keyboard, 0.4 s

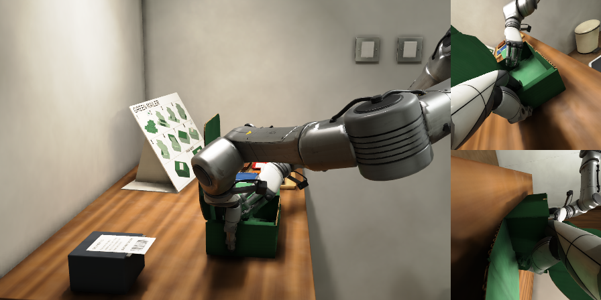R 39 439 1214, -75 66 -1, -8 -10 -99, 0, tips 17 42 133, 25 55 134, 5 55 136, -11 56 131. L 10 433 997, 0 100 -1, -12 -1 -99, 12, tips 18 -44 132, 24 -72 134, 6 -74 133, -12 -75 131. Base. Camera 463, 0 22 98, 100 1 0

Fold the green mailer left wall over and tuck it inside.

L> f1 s3 x12 thumb 0 -2 0 index 0 1 0 middle 0 2 0 ring 0 2 0
